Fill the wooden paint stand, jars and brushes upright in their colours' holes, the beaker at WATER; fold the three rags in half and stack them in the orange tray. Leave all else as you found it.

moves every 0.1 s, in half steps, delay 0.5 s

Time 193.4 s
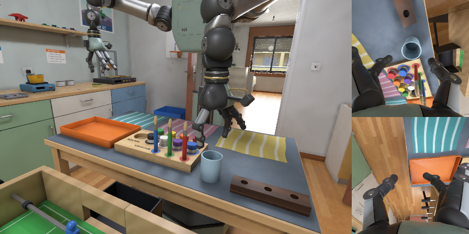C517 R400512487500600500589500454056t500462645i523599632m500536647r477599632e399414557 L524550366504600504422506438080t500549645i523397629m500452647r477397629e577440397

hold
hold
L502500502
L502504502
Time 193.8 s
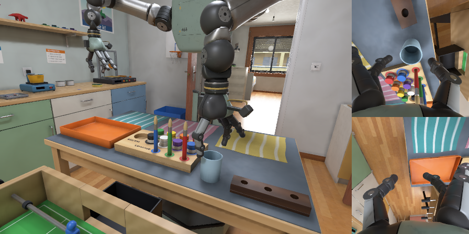C517 R400512487500600500589500454056t500462645i523599632m500536647r477599632e399414557 L524555366504600503422505438080t500549645i523397629m500452647r477397629e576443397

L500512502
L500516502498500502500
L501518504
L503520504
L500520502498500500500
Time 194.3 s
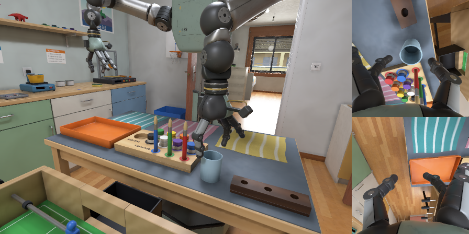C517 R400512487500600500589500454056t500462645i523599632m500536647r477599632e399414557 L524556366504600503422505438080t500549645i523397629m500452647r477397629e576444397

L500518502
L500512502498500502500
L502508502
hold
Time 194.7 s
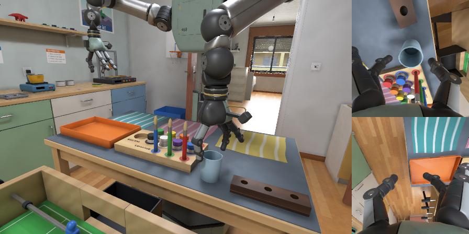C517 R400512487500600500589500454056t500462645i523599632m500536647r477599632e399414557 L524560366503600503422504438080t500549645i523397629m500452647r477397629e576446397

hold
hold
Lt500495500m500503500
Lt500492500m500507500
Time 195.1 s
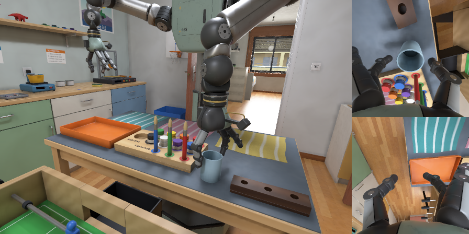C517 R400512487500600500589500454056t500462645i523599632m500536647r477599632e399414557 L524563366502600502422503438080t500549645i523397629m500452647r477397629e575448398

Lt500489500m500510500
Lt500491500m500511500
Lt500491500m500512500
Lt500496500m500505500
Lt500501500m500501500
Lt500496499i500502502m500508498r500502501
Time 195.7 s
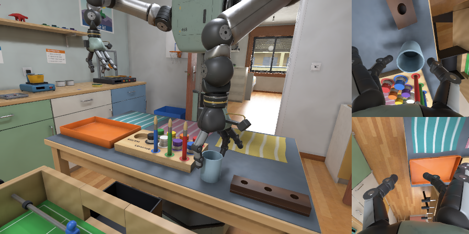C517 R400512487500600500589500454056t500462645i523599632m500536647r477599632e399414557 L524564366502600502422503438074t500546645i523397629m500455647r477397629e575448398

Lt500490499i500506505m500516497r500505504
Lt500486497m500520495r500506505
Li500506505m500519496r500506505
Lt500485497i500506505m500520495r500506505
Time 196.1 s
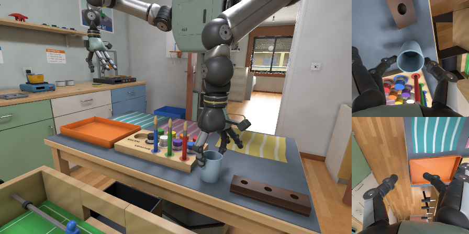C517 R400512487500600500589500454056t500462645i523599632m500536647r477599632e399414557 L524564366502600502422503438056t500538645i523397629m500465647r477397629e575448398

Li500506505r500507505
Li500507505r500507504
Li500507504r500507504
L500496502r500507504
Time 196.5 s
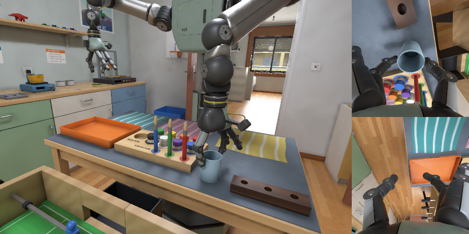C517 R400512487500600500589500454056t500462645i523599632m500536647r477599632e399414557 L524564366502600502422503438053t500537645i523402632m500467646r477401632e575448398

L500490502i500505503r500507504
L500482502i500507504r500507504
L502474502r500506503
L503466504e500476498
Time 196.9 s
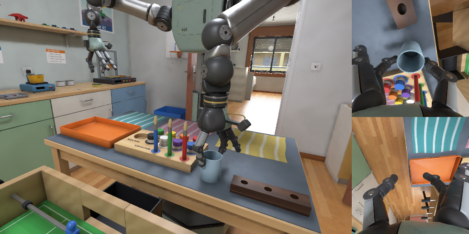C517 R400512487500600500589500454056t500462645i523599632m500536647r477599632e399414557 L524564366502600502422503438052t500537645i523408638m500467646r477410639e575448398

L503456504e504472499
L504450511
L511446522
L518454539
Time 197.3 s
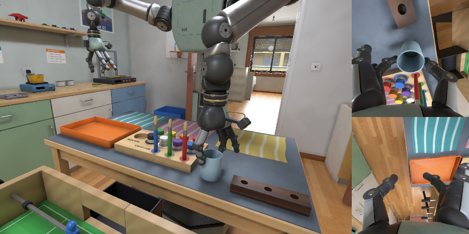C517 R400512487500600500589500454056t500462645i523599632m500536647r477599632e399414557 L524562366502600502422503438052t500537645i523416642m500467646r477418643e576447397

L526468554
L530482567
L529490572
L521494571
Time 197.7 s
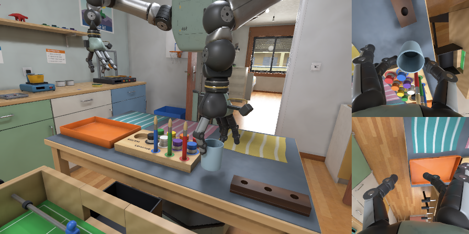C517 R400512487500600500589500454056t500462645i523599632m500536647r477599632e398414557 L524553367502600501422502438052t500537645i523419644m500467646r477421645e579442397

L507494572
L488494570e492496500
L466494564e466498495
L450496555e449502492
